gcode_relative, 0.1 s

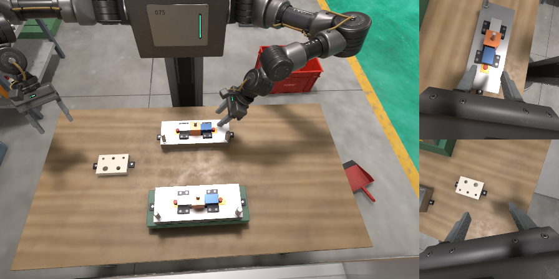R 478 -415 195, 44 25 -86, 49 -87 0, 80. L 431 137 126, 1 -53 -85, -100 -1 -1, 50. Camera 926 38 836, -49 7 -87, 7 100 3

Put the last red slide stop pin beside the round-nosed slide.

T1 G91 G1 X0.0 Y0.0 Z0.0 A0.0 B0.0 C0.0 S79.1
T2 G91 G1 X-5.0 Y-0.9 Z23.3 A0.4 B0.0 C0.6 S80.4
